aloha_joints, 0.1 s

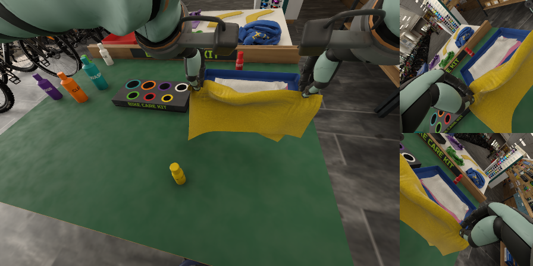R joints 140 68 -84 122 -125 101 -126, 513 -99 176, 0 1 -100, 100 -1 0, 0, tips 14 42 100, 17 55 105, 3 51 104. L joints 129 67 -70 122 119 -111 120, 514 94 177, 0 0 -100, -100 1 0, 0, tips 15 -42 101, 18 -51 106, 3 -55 104. Torso joints 81. Base. Camera 273 17 358, 58 20 -79, 21 -97 -9
[2.248, 1.170, -1.226, 2.127, 2.085, -1.944, 2.093, 0.00, 0.015, -0.042, 0.101, 0.018, -0.051, 0.106, 0.003, -0.055, 0.104, 2.438, 1.194, -1.458, 2.125, -2.173, 1.764, -2.200, 0.00, 0.014, 0.042, 0.100, 0.017, 0.055, 0.105, 0.003, 0.051, 0.104, 0.081, 0.000, 0.000, 0.000]

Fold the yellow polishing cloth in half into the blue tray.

[2.246, 1.175, -1.224, 2.130, 2.084, -1.942, 2.091, 0.00, 0.017, -0.065, 0.086, 0.016, -0.025, 0.093, 0.004, -0.046, 0.101, 2.440, 1.188, -1.459, 2.123, -2.174, 1.766, -2.199, 0.00, 0.016, 0.060, 0.089, 0.017, 0.037, 0.098, 0.003, 0.042, 0.100, 0.081, 0.002, -0.010, 0.000]
